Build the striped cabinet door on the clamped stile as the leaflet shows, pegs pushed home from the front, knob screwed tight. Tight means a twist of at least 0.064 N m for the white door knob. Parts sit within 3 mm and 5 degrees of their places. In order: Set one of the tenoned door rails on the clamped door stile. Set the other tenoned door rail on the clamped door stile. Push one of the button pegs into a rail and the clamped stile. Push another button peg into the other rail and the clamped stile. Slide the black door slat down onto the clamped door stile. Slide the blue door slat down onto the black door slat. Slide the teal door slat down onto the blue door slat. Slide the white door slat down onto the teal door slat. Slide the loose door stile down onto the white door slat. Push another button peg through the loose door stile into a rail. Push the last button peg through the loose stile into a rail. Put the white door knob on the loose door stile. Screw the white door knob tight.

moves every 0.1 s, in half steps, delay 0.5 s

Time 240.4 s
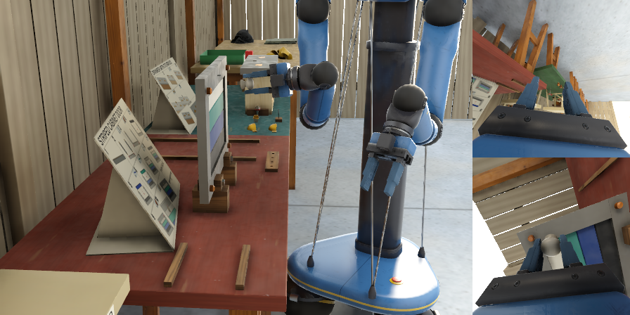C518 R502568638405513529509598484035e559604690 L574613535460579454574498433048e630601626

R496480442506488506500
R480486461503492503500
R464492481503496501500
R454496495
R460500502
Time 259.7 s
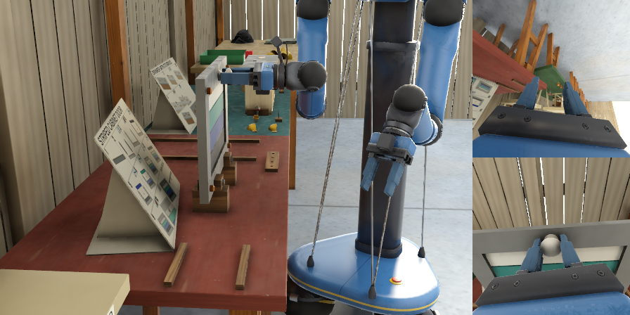C518 R486556600400500509509498600036e553590667 L574613535460579454574498433048e630601626

R498500501396502507500
R499500503396500507500
R501500502395500508500
R501502502395500508500
R500502500396500505500
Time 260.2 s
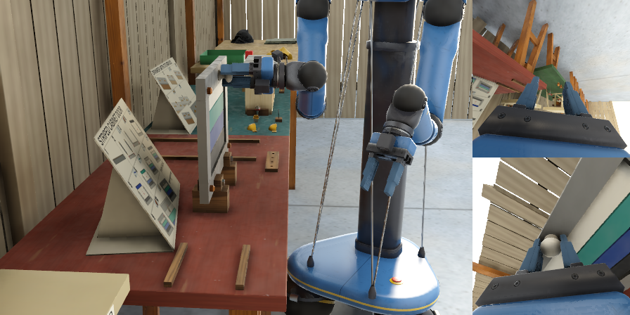C518 R486556600400499509504583556036e553590667 L574613535460579454574498433048e630601626

R498502501398500505500
R498502501396500507500
R500502500396500507500
R500504500396498507500
R498502501396500507500
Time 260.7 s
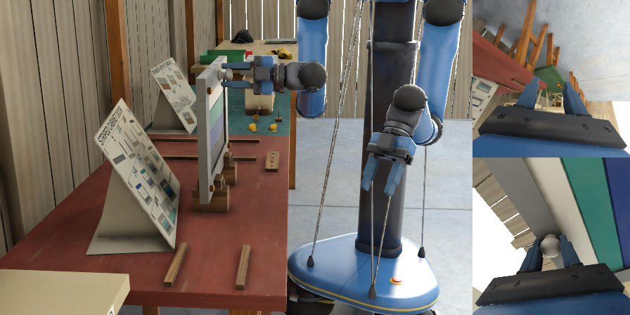C518 R486556600400499510495592461036e553590667 L574613535460579454574498433048e630601626

R498504501396500505500
R498504501396500507500
R500502500396500507500
R500502500396500507500
R500502500396500507500
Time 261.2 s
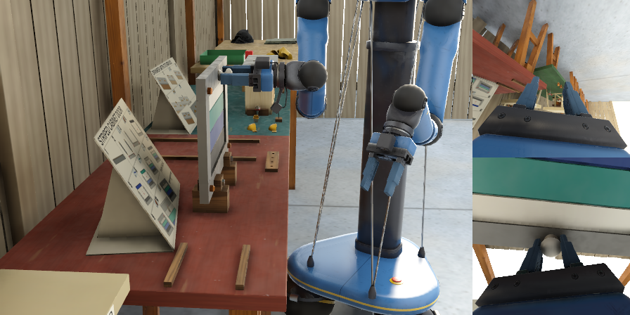C518 R486556600400499510490517402036e553589666 L574613535460579454574498433048e630601626

R500502500396500507500
R500502500396500507500
R499502498396500507500
R499502498411500506500
R499502498429500504500
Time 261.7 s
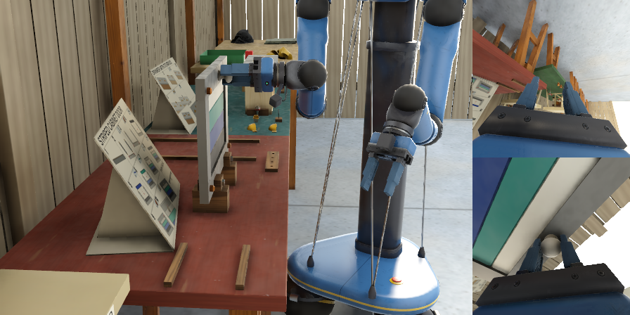C518 R486556600400500509493427432036e553589667 L574613535460579454574498433048e630601626

R500502500458500502500
R500500500485500501500
hold
hold
R499500498500500500511
